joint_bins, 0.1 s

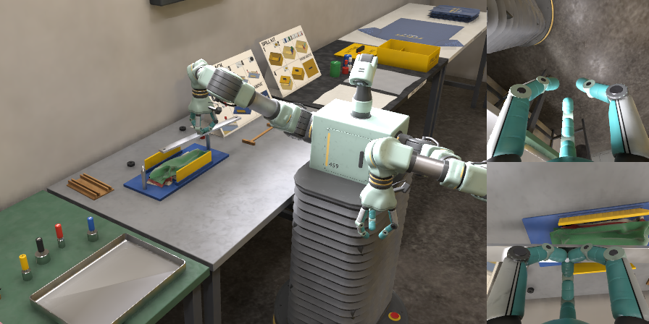R joints 126 14 79 116 31 92 60, 167 -560 964, 0 0 -100, 80 -60 0, 3, tips 0 -10 131, 8 5 131, -8 4 131. L joints 112 48 -87 116 -112 126 117, 405 221 971, 0 0 -100, 0 100 0, 31, tips 0 23 147, 20 -12 147, -21 -12 146. Torso joints 218. Base. Camera 1580 598 1822, -73 -50 -48, -57 82 0

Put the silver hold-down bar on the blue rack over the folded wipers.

126 128 131 122 128 130 129 0 128 128 128 128 128 128 128 128 128 128 128 128 128 128 128 128 57 128 128 128 128 128 128 128 128 128 128 128 128 128
